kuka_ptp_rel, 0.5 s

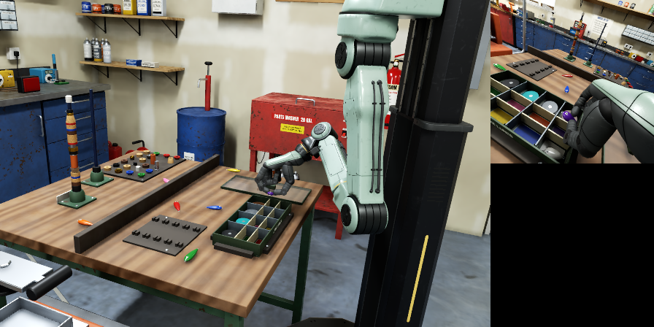R joints 81 -24 143 48 -105 -39, 274 -142 60, 19 26 -95, 95 -30 10, 2, tips 22 41 128, 24 69 130, 8 54 76, -13 52 67. Torso joints 562. Base. Camera 408 1052 562, -4 -95 -32, -100 2 5

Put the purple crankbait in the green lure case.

PTP_REL {A1 0.60, A2 -1.94, A3 -2.23, A4 -0.27, A5 1.89, A6 -4.02}
GRIP(0.3)
